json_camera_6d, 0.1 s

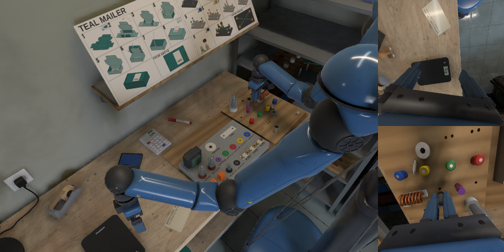R 358 -153 1437, 7 68 73, -72 54 -44, 16. L -174 296 884, 7 68 73, 40 65 -65, 94. Base. Camera 1880, -7 -68 -73
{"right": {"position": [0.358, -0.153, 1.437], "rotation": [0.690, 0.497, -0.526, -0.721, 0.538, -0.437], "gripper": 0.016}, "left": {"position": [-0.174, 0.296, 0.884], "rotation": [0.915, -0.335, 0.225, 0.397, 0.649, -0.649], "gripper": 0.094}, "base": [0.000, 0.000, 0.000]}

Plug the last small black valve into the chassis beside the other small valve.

{"right": {"position": [0.346, -0.147, 1.401], "rotation": [0.691, 0.494, -0.528, -0.720, 0.539, -0.437], "gripper": 0.000}, "left": {"position": [-0.174, 0.296, 0.884], "rotation": [0.915, -0.335, 0.225, 0.397, 0.649, -0.649], "gripper": 0.094}, "base": [0.000, 0.000, 0.000]}
